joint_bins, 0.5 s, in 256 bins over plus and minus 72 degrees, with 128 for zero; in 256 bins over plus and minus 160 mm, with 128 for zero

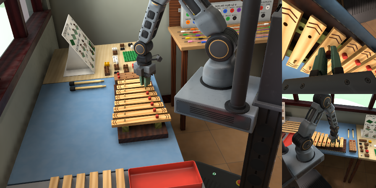R joints -2 33 126 1 21 97, 416 16 109, 0 1 -100, -99 11 0, 12. Torso joints 573. Base. Camera -232 1101 805, 45 -73 -52, -86 -50 -5

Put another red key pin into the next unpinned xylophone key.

128 135 126 128 123 128 1 128 128 128 128
